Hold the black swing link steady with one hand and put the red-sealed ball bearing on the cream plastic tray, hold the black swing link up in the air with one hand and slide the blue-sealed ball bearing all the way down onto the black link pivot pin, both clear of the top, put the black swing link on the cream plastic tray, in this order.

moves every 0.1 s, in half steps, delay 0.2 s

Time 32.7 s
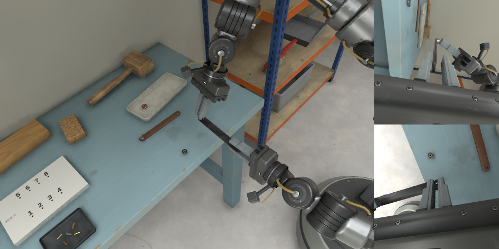C550 R491662393465591477444500583008e547580459 L513666369432500574500400500020e611673282

hold
L508500504
L518500507
R500498502500502500500 L537498515
R498500506500504500500 L553496518500500500540
R491502522500512500500 L568484512
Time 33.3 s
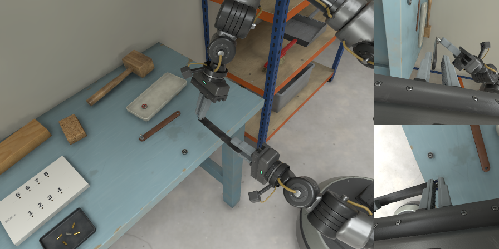C550 R491662393465591477444500583008e547580459 L514666370432500574500400500020e612674282

R481506543498522500500 L576472499
R472510563498532500500 L581458483
R467512575500538500500 L581450473
R463514583502542500500 L571454469
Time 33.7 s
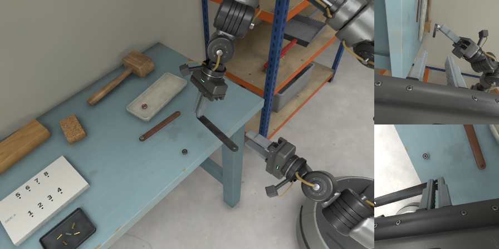C550 R490663397464591479451500587008e548581461 L526663371432500573500400500042e617679277

R461512583502544502500 L555462474
R463514585500544500500 L531478485
R465514585500544500500 L514488494
R465514585500542500500
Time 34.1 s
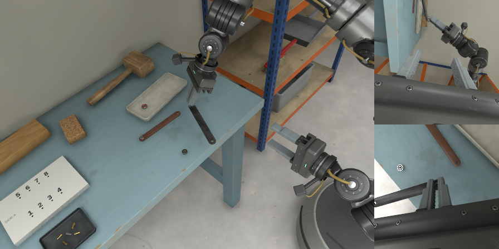C550 R483665413459591490475500597008e549584465 L540655366432500573500400500060e622680268

R465514583500542502500e496518508
R465512583500542500500e494516504 L502498500
R465512583500544500500e490514498
R465512583502544500500
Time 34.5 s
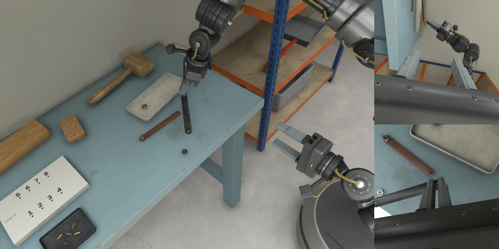C550 R476668429458591502504500600008e549587467 L541654365432500574500400500060e622680267

R465514583502542502500
R469514581502540502500
R471516575500538502500
R476520563500534500500
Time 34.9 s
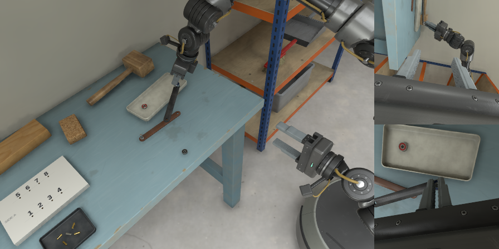C550 R469671446461591514532499595008e547590465 L542654365432500574500400500060e622680267

R480526551500526500500
R487532532500518500500
R493536518500510502500
R498534508
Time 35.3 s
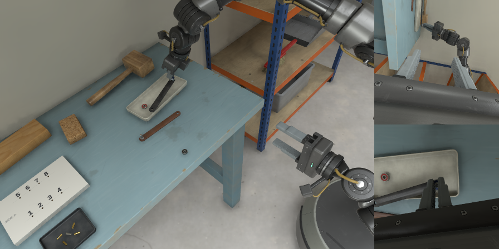C550 R464676459465591523553499585008e543592462 L542654365432500574500400500060e622680267

R498528502
R500518498
R500510498
hold
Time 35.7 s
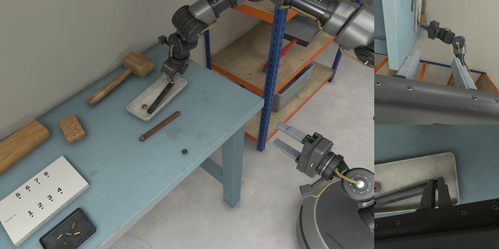C550 R463682461465590525557499582008e541596461 L542654365432500574500400500060e622680267

hold
hold
R502500500500500500511
hold
hold
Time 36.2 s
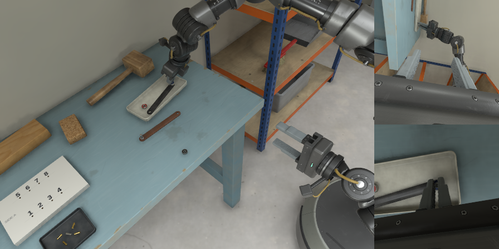C550 R463684461465590524557500582008e541596462 L542654365432500574500400500060e622680267

hold
R500498500
R502490500
R504480500500500500540
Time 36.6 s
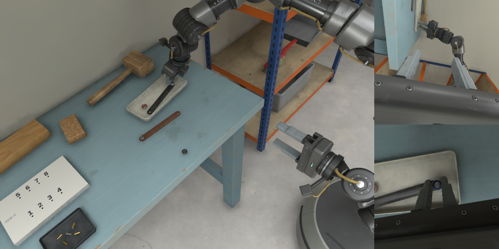C550 R463684461465590524557500582019e541596462 L542654365432500574500400500060e622680267

R514462498500500500540
R524444495502500502528
R542432493502500504500
R556426492504500506500
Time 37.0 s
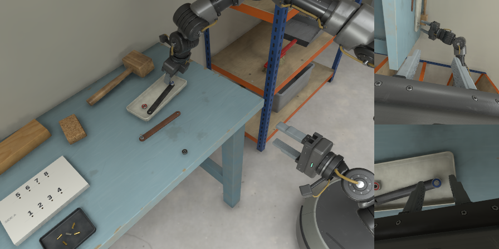C550 R465679461465590524557500582054e542595463 L541654365432500574500400500060e622680267

R562432492504500506500e549466536
R558442494504500506500e545460524
R546458496e532464511
R532474497502502502500e522472503
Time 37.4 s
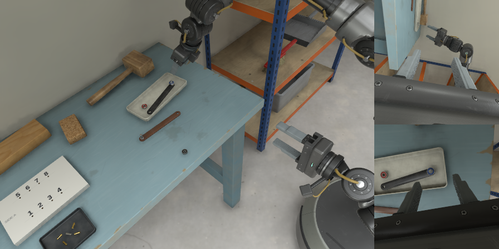C550 R475666459461588526556500583060e551589470 L542654365432500574500400500060e622680267

R514488500
R506496500502500500500
hold
hold
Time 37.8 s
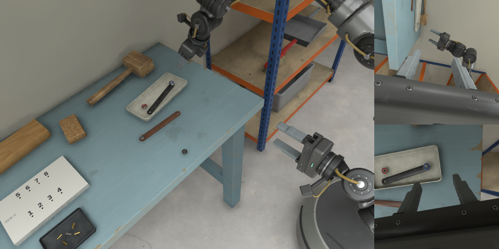C550 R480661459460587528557500582060e556584472 L542654365432500574500400500060e622680267

hold
hold
hold
hold
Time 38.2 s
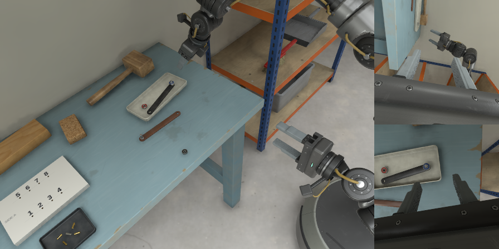C550 R480661459460587528557500582060e556584472 L542654365432500574500400500060e622680267

hold
hold
hold
hold
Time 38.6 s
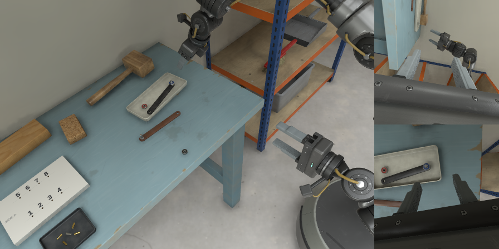C550 R480661459460587528557500582060e556584472 L542654365432500574500400500060e622680267

done
